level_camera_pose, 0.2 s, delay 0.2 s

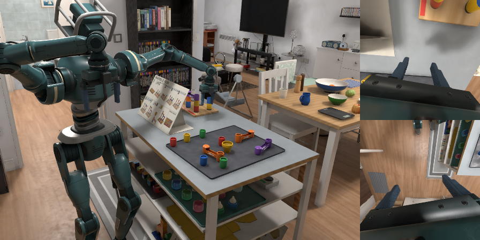R -265 348 1011, 0 100 0, 70 0 71, 110. L 181 637 1877, -6 100 -1, 92 6 39, 56. Base. Camera 779, 0 38 93, 100 -1 0
R434587503500600500570500571110 L545659719494600499592506539056 B500500500

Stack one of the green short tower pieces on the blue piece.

L553664690497599487595507531056
